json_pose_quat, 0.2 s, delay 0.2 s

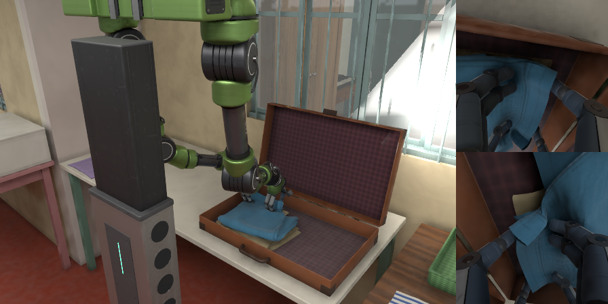R 563 -62 829, 20 10 -98, -98 8 -19, 43, tips 0 -30 146, 12 31 145, -12 29 147. L 563 61 829, 19 -10 -98, 98 8 19, 43, tips 0 30 145, 12 -32 146, -12 -28 146. Base. Camera -662 -854 1699, 69 60 -39, 65 -76 -2
{"right": {"position": [0.563, -0.062, 0.829], "rotation": [0.108, -0.676, 0.728, -0.030], "gripper": 0.043, "thumb": [0.000, -0.030, 0.146], "index": [0.012, 0.031, 0.145], "middle": [-0.012, 0.029, 0.147]}, "left": {"position": [0.563, 0.061, 0.829], "rotation": [0.106, 0.678, 0.727, 0.029], "gripper": 0.043, "thumb": [0.000, 0.030, 0.145], "index": [0.012, -0.032, 0.146], "middle": [-0.012, -0.028, 0.146]}, "base": [0.000, 0.000, 0.000]}

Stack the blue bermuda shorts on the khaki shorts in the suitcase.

{"right": {"position": [0.574, -0.062, 0.833], "rotation": [0.126, -0.673, 0.727, -0.047], "gripper": 0.038, "thumb": [0.000, -0.024, 0.144], "index": [0.012, 0.032, 0.146], "middle": [-0.012, 0.025, 0.146]}, "left": {"position": [0.576, 0.060, 0.834], "rotation": [0.125, 0.675, 0.725, 0.045], "gripper": 0.045, "thumb": [0.000, 0.031, 0.145], "index": [0.012, -0.035, 0.147], "middle": [-0.012, -0.029, 0.146]}}
